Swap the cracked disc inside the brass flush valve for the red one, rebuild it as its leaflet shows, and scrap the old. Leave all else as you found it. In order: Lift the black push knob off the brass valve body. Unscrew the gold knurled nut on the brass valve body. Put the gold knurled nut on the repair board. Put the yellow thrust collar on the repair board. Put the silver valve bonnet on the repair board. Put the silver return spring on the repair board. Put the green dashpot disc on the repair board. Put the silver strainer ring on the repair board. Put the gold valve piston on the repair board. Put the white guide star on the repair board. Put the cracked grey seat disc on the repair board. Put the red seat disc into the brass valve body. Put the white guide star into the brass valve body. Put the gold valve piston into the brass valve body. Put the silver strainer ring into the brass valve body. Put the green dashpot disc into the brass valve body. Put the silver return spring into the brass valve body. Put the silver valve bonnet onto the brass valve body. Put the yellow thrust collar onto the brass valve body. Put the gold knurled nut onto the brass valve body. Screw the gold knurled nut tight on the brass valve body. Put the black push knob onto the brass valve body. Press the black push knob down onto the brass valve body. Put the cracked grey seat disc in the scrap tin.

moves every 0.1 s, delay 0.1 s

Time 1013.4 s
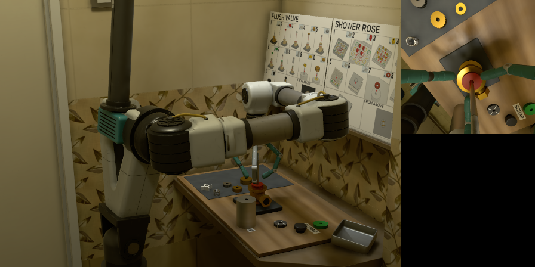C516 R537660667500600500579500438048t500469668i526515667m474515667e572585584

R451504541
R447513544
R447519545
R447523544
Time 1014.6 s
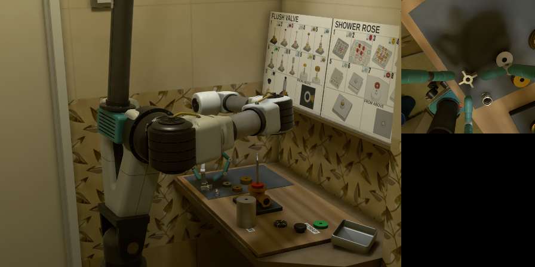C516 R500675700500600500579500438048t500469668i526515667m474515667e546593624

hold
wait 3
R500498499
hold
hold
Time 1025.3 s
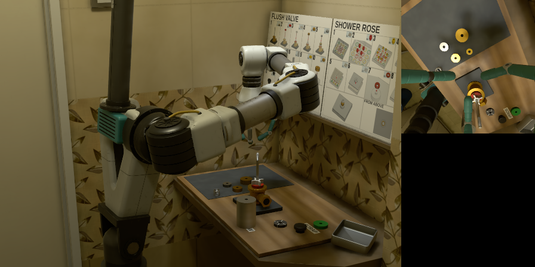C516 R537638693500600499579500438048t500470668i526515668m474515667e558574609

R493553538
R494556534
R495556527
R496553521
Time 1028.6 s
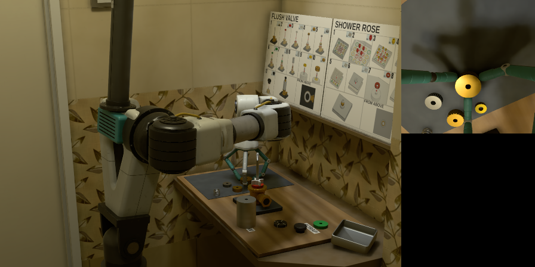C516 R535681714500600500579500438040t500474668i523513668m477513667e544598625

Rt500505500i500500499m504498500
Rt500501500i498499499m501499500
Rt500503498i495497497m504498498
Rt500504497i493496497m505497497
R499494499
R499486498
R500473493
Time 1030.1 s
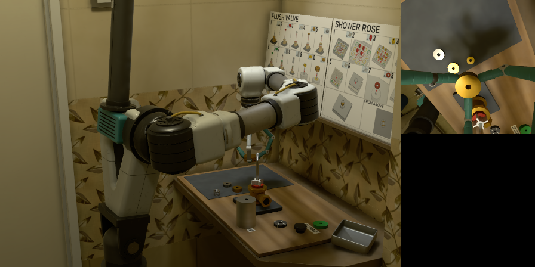C516 R537652694500600501579500438036t500477667i521512667m479512667e560581607

R506456442
R506462444
R505470450
R503484461e512492466
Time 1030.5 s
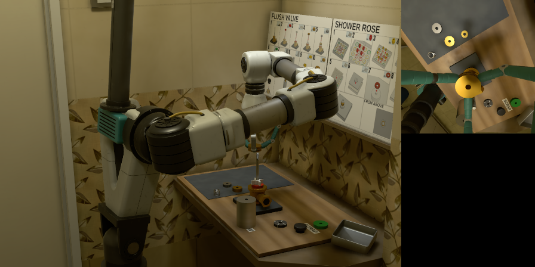C516 R539638675500600501579500438036t500477667i521512667m479512667e568573590

R501497476
R499505488
hold
hold
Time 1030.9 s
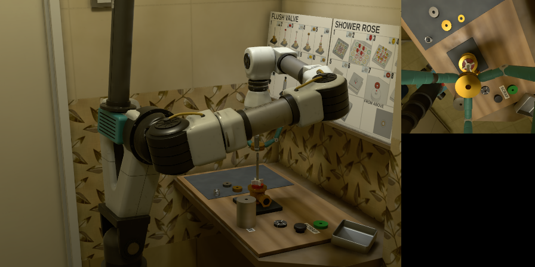C516 R540635664500600501579500438036t500477667i521512667m479512667e571572581

hold
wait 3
R499499501
hold
hold
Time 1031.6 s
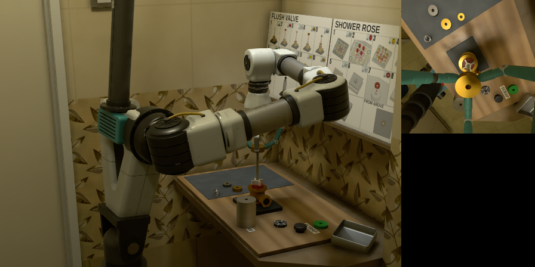C516 R540636664500600500579500438036t500477667i521512667m479512667e571572581

hold
R498500501
R498502501
R498505501
R499507501
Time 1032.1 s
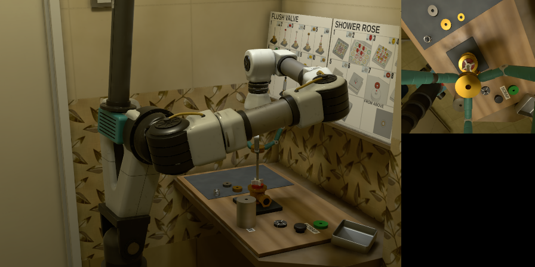C516 R540637664500600500579500438036t500477667i521512667m479512667e571572581

R499511500
R499516500
R498524500
R499531501
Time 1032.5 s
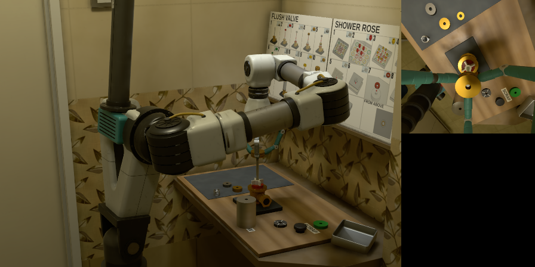C516 R540641664500600500579500438036t500477667i521512667m479512667e571574581

R499536500
R499537500
R498531500
R498523501
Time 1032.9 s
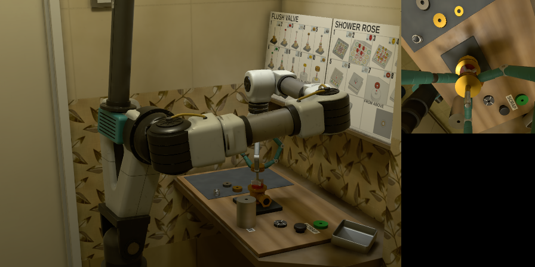C516 R540653664500600500579500438036t500477667i521512667m479512667e572580582

R498515500
R498509500
R499505500
R499503500t500504499i494497498m506497497
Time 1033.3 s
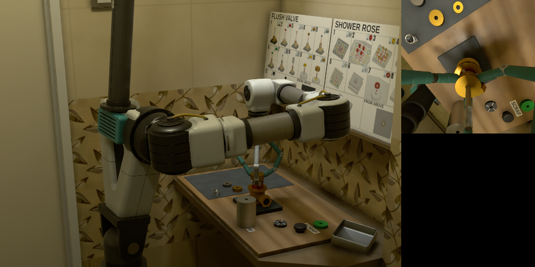C516 R540659664500600500579500438036t500477667i521512667m479512667e572584582

Rt500501499i498499499m502499499
Rt500499500i501500500m499500500
Ri501501500m499501500
Rt500498500i501501500m498501500
Rt500498500i502501500m498501500
Rt500495500i504502501m496502501
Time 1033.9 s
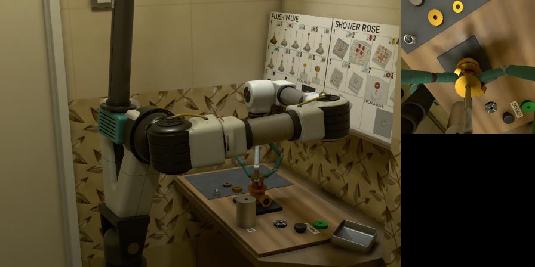C516 R540660664500600500579500438040t500474667i523513668m477513667e572585582

Ri503502500m497502500
Ri502501500
hold
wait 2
R499491501
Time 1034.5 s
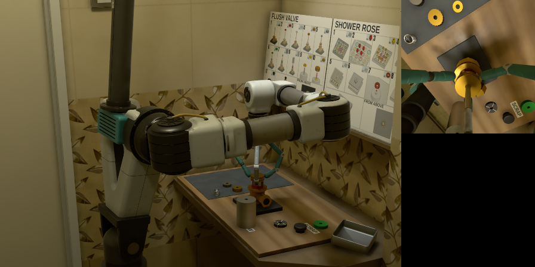C516 R540660664500600500579500438048t500470667i526515668m474515667e572585582

R499482501t500503500i498499499m503499500
R498469502t500502499m503498499
R496463504t500504499i494497498m506497498
R491468513t500500501i499500500m500499500
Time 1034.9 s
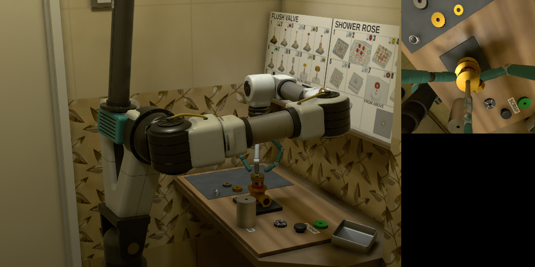C516 R540653665500600500579500438044t500472667i525514667m476514667e572582582

R485482525t500503499i497498499m502498499
R478501538t500499501i501501501m498501501e483498539
R472517548m499501501
R470528552
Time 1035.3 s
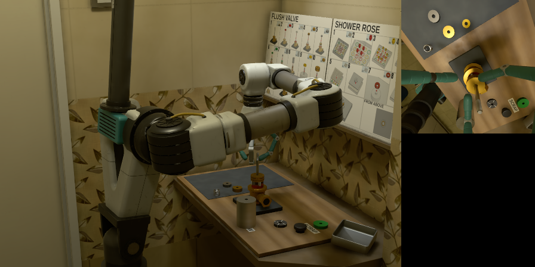C516 R535649673500600500579500438040t500473667i522513667m477513666e569579589

R469535553
R470538552
R471540550
R472540548
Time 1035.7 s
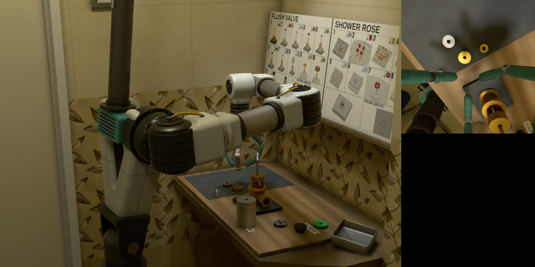C516 R527659689500600499579500438042t500472668i523514667m476514667e560584607

R475539543
R480533534
R486525523
R492515513
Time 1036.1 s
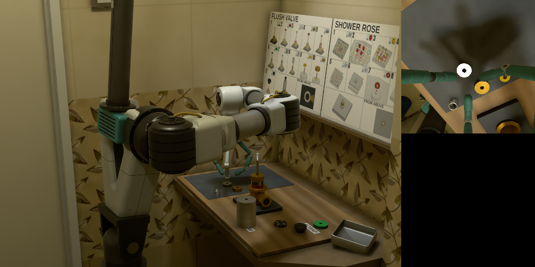C516 R519673705500600499579500438042t500472668i523514667m476514667e550591621

hold
hold
hold
hold
hold
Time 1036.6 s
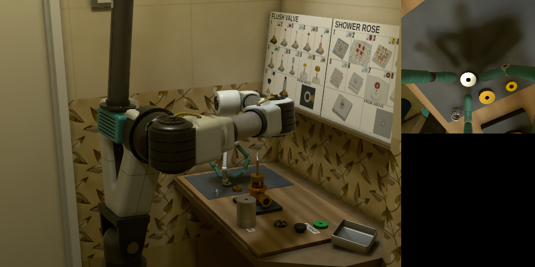C516 R518676707500600500579500438042t500472668i523514667m476514667e547594623

hold
R499499499
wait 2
R499504499
R499509499
R499513499
